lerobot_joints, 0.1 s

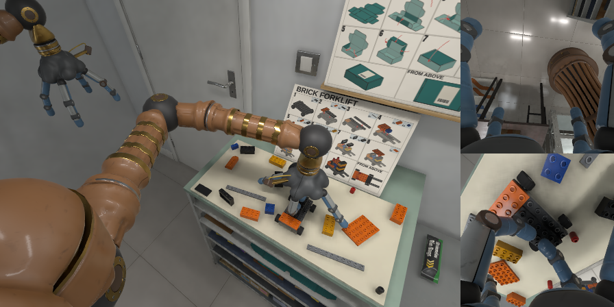R joints 13 85 96 116 98 87 103, 278 -729 65, 1 0 -100, 60 -80 0, 12, tips 0 -16 163, 146 0 157, 0 15 162, -141 0 162. L joints 3 104 -85 64 -80 101 -28, 745 -120 335, 0 0 -100, 0 -100 0, 195, tips 0 110 179, 110 0 179, 0 -110 179, -110 0 179. Torso joints 307. Base. Camera -73 -448 748, 69 -14 -71, -29 -95 -9
{"right_j1.pos": 13.4, "right_j2.pos": 84.5, "right_j3.pos": 96.0, "right_j4.pos": 116.0, "right_j5.pos": 98.0, "right_j6.pos": 87.4, "right_j7.pos": 103.5, "right_grip.pos": 6, "right_thumb_x.pos": 0.0, "right_thumb_y.pos": -15.7, "right_thumb_z.pos": 162.8, "right_index_x.pos": 146.4, "right_index_y.pos": 0.0, "right_index_z.pos": 157.2, "right_middle_x.pos": 0.1, "right_middle_y.pos": 15.5, "right_middle_z.pos": 162.5, "right_ring_x.pos": -141.0, "right_ring_y.pos": 0.0, "right_ring_z.pos": 162.0, "left_j1.pos": 2.9, "left_j2.pos": 104.1, "left_j3.pos": -84.8, "left_j4.pos": 63.6, "left_j5.pos": -79.7, "left_j6.pos": 100.7, "left_j7.pos": -27.7, "left_grip.pos": 100, "left_thumb_x.pos": 0.0, "left_thumb_y.pos": 109.8, "left_thumb_z.pos": 178.8, "left_index_x.pos": 109.8, "left_index_y.pos": 0.0, "left_index_z.pos": 178.8, "left_middle_x.pos": 0.0, "left_middle_y.pos": -109.8, "left_middle_z.pos": 178.8, "left_ring_x.pos": -109.9, "left_ring_y.pos": 0.0, "left_ring_z.pos": 178.8, "t1.pos": 307.1, "forward.pos": 0.0, "left.pos": 0.0, "turn_left.pos": 0.0}

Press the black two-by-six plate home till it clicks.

{"right_j1.pos": 13.4, "right_j2.pos": 84.5, "right_j3.pos": 96.1, "right_j4.pos": 116.0, "right_j5.pos": 98.0, "right_j6.pos": 87.3, "right_j7.pos": 103.4, "right_grip.pos": 6, "right_thumb_x.pos": 0.0, "right_thumb_y.pos": -16.3, "right_thumb_z.pos": 162.4, "right_index_x.pos": 146.3, "right_index_y.pos": 0.0, "right_index_z.pos": 157.5, "right_middle_x.pos": 0.1, "right_middle_y.pos": 15.9, "right_middle_z.pos": 162.7, "right_ring_x.pos": -145.3, "right_ring_y.pos": 0.0, "right_ring_z.pos": 158.3, "left_j1.pos": 2.9, "left_j2.pos": 104.1, "left_j3.pos": -84.8, "left_j4.pos": 63.6, "left_j5.pos": -79.7, "left_j6.pos": 100.7, "left_j7.pos": -27.7, "left_grip.pos": 100, "left_thumb_x.pos": 0.0, "left_thumb_y.pos": 109.8, "left_thumb_z.pos": 178.8, "left_index_x.pos": 109.8, "left_index_y.pos": 0.0, "left_index_z.pos": 178.8, "left_middle_x.pos": 0.0, "left_middle_y.pos": -109.9, "left_middle_z.pos": 178.8, "left_ring_x.pos": -109.9, "left_ring_y.pos": 0.0, "left_ring_z.pos": 178.8, "t1.pos": 307.0, "forward.pos": 0.1, "left.pos": -0.1, "turn_left.pos": 0.0}
